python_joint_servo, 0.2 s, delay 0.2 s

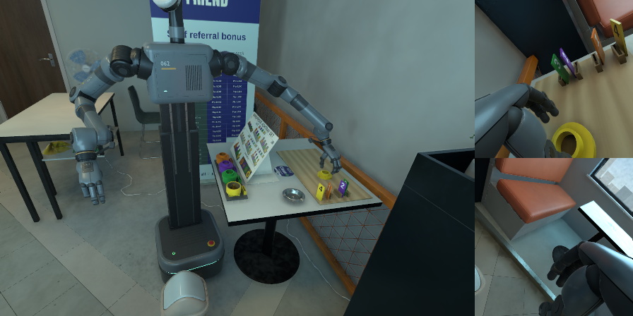R joints -37 47 -3 129 26 -46 18, 374 -369 914, -1 -2 -100, 100 9 -1, 34, tips 17 22 123, 26 72 125, 6 72 124, -13 40 67. L joints 0 71 -30 41 141 -29 -62, 331 744 812, 2 -1 -100, -96 -28 -1, 58, tips 17 -9 123, 27 -84 125, 6 -84 124, -13 -40 67. Torso joints 791. Base. Camera 1210 -183 1484, -81 34 -48, 37 93 5
right.servo_j([-0.646, 0.820, -0.045, 2.245, 0.458, -0.809, 0.318])
right.gripper.move(0.034)
right.move_thumb(0.017, 0.022, 0.123)
right.move_index(0.026, 0.072, 0.125)
right.move_middle(0.006, 0.072, 0.124)
right.move_ring(-0.013, 0.040, 0.067)
left.servo_j([0.002, 1.235, -0.526, 0.722, 2.458, -0.501, -1.078])
left.gripper.move(0.058)
left.move_thumb(0.017, -0.009, 0.123)
left.move_index(0.027, -0.084, 0.125)
left.move_middle(0.006, -0.084, 0.124)
left.move_ring(-0.013, -0.040, 0.067)
torso.move(0.791)
base.move(0.000, 0.000, 0.000)

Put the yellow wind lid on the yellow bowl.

right.gripper.move(0.035)
right.move_thumb(0.017, 0.021, 0.123)
right.move_index(0.026, 0.073, 0.125)
left.servo_j([0.007, 1.227, -0.527, 0.713, 2.452, -0.498, -1.077])
left.gripper.move(0.059)
left.move_thumb(0.018, -0.009, 0.123)
left.move_ring(-0.013, -0.040, 0.066)
